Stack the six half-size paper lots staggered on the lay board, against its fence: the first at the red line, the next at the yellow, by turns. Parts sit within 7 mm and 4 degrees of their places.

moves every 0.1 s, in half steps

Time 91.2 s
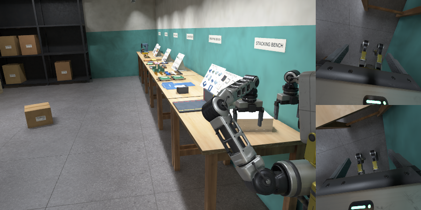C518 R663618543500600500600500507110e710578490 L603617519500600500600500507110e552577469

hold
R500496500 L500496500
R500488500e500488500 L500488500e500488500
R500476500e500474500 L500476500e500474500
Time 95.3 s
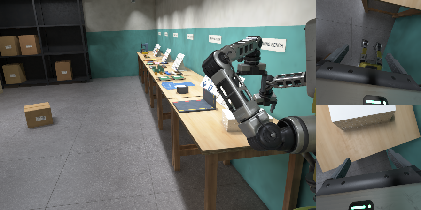C518 R646626586507591542600493499110e691564511 L603574519500600500600500507110e552534469

R481554549516502497500
R488536533512502499500
R495516516
hold
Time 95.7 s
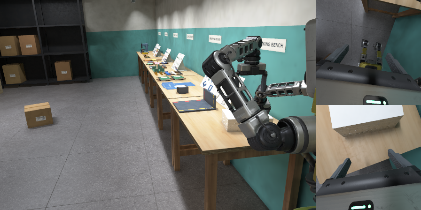C518 R643635594508587549600492497110e685573514 L603574519500600500600500507110e552534469

hold
L503510510502500496497
L503524520505500490490
L504542536507502480500
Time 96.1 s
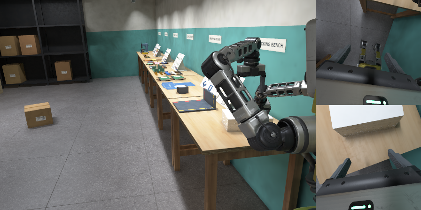C518 R643635594508587549600492497110e685573514 L603576520502600501600498507100e551535469

L507554548510502471492
L507562556512502469500
L509564556512500467492e461546516
L509564556512500467500e465546514
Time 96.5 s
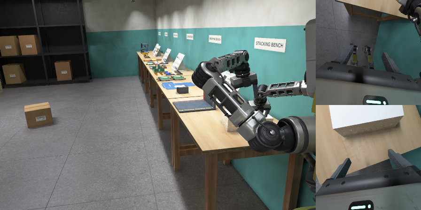C518 R643635594508587549600492497110e685573514 L604590532526596510596474505084e542545473

L507562558512500467492
L507562558510498467500
L507562558510498467492
L507562558512498467500
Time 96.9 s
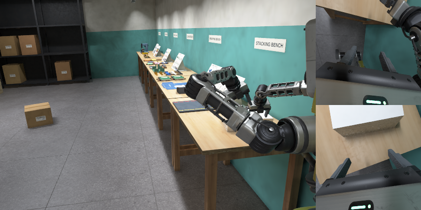C518 R643635594508587549600492497110e685573514 L606602543545588517589454503068e536557478

L507562558510496467492
L507562556508494466500e485564519
L505560556508494466492e491566521
L505560556508496467500
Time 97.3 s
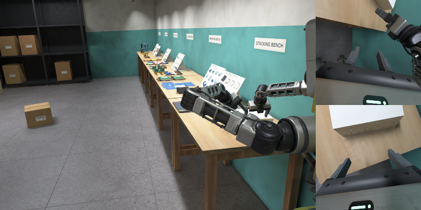C518 R643635594508587549600492497110e685573514 L607617557567570526572431501052e532572482

L505560558508496467493
L507558556506494468500e505598522
Re500502502 L505554550506494470497e509604518
L502542538505494476500e513588511
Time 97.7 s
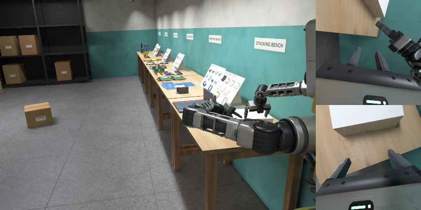C518 R642635594508587549600492497110e685573514 L608630569580551531554416499042e533592487

L501526526503496484500e512556507
L501512512e506528502
L500504504500498498500
L500500500
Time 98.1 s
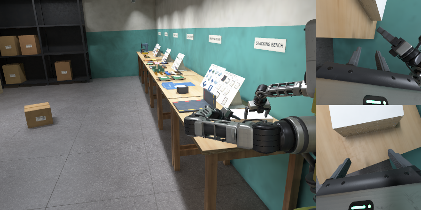C518 R643635594508587549600492497110e685573514 L608634572583545534548412499042e535600488

hold
hold
Le502514500
L502498500e504530498
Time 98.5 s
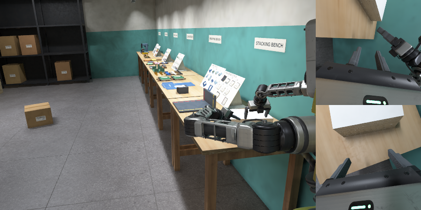C518 R643635594508587549600492497110e685573514 L608633572583545534548412499042e535601487

Le506540496
Le508542496
Le510540497
Le512540497
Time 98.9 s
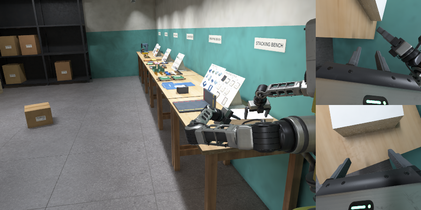C518 R643635594508587549600492497110e685573514 L608633572583545534548412499042e537610486

Le516540499
Le518540497
Le520540497
Le524542499
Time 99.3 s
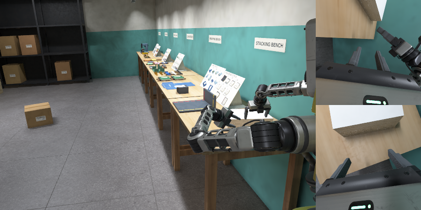C518 R643635594508587549600492497110e685573514 L608633572583545534548412499042e540619486

L500500500500502500500e528542498
Le532540500
Le534538500
Le526528499
